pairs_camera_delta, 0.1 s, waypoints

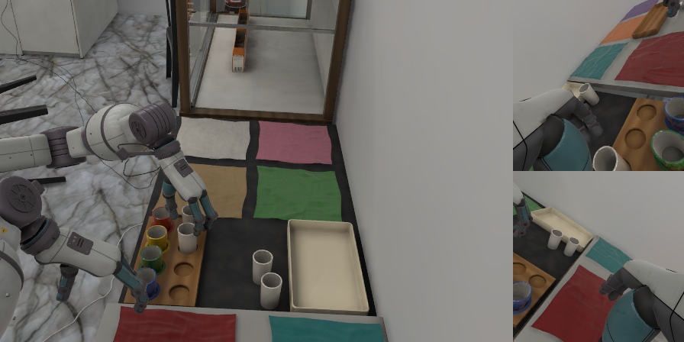R -287 231 920, -5 81 58, 100 6 1, 119, tips 21 -14 152, 30 130 154, 6 130 155. L -171 120 1211, -5 81 58, -81 -37 46, 63, tips 21 -16 153, 30 -99 155, 6 -99 154. Base. Camera 927, 5 -81 -58

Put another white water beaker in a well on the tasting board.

R: position x=+0 y=+0 z=+0 | L: position x=+25 y=-10 z=-20 rotation rx=+0.0 ry=+0.1 rz=+0.1 grip=-1 thumb thumb_x=+0 thumb_y=+0 thumb_z=+0 index index_x=+0 index_y=+1 index_z=+0 middle middle_x=+0 middle_y=+0 middle_z=+0 | base forward=+0 left=+0 turn_left=+0.0
